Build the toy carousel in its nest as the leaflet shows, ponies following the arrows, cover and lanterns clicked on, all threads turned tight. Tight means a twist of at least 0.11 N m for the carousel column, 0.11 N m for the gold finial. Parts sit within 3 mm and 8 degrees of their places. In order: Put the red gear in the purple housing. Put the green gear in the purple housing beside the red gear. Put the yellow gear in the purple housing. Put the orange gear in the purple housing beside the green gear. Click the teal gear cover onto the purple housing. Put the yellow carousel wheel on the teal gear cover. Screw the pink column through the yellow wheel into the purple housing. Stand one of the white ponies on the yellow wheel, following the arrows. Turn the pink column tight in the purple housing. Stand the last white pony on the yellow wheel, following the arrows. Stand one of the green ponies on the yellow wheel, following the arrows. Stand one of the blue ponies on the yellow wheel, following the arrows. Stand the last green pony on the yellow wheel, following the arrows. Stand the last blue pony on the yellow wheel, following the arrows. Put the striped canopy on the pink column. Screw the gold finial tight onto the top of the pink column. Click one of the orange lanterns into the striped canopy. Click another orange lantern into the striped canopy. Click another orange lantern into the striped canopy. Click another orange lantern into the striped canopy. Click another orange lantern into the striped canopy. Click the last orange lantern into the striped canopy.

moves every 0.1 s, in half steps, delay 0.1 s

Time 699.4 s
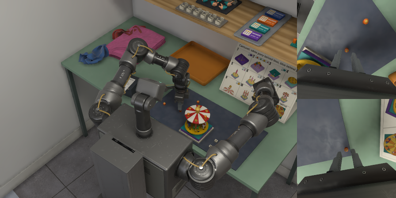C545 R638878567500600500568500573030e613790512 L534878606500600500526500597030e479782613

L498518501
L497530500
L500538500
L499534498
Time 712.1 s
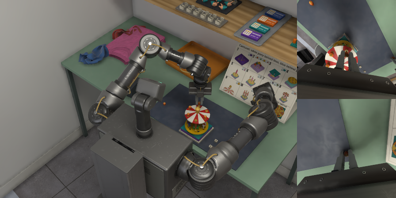C545 R638886567500600500568500573013e614797512 L556848583500600500600500491013e496758590

hold
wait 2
L499506498
L499514498
L499520498
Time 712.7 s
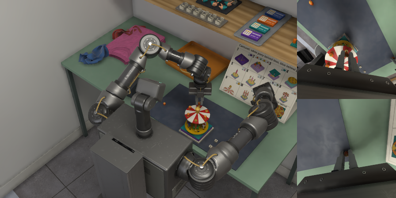C545 R638886566500600500568500573013e614797512 L556849583500600500600500491013e496759590

L500520500
L500520500
L500516500
L500512500
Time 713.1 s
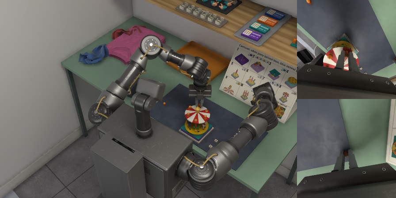C545 R638886567500600500568500573013e614797512 L556853583500600500600500492013e497761591

hold
L500504500
L500500500
L500494500
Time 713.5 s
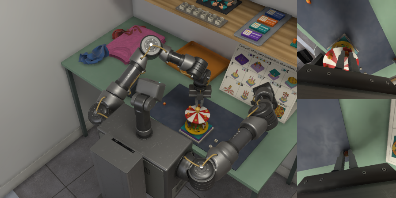C545 R638886566500600500568500573013e614797512 L556853583500600500600500491013e497761591

L500492500
L500492500
hold
hold
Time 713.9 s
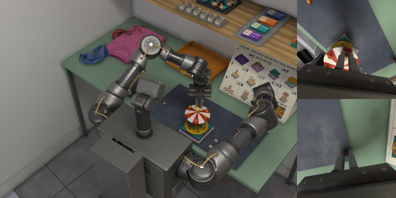C545 R638886567500600500568500573013e614797512 L556852583500600500600500491013e497761591

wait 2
L499500498
L499502498498500501510
L499502498498500501509
hold
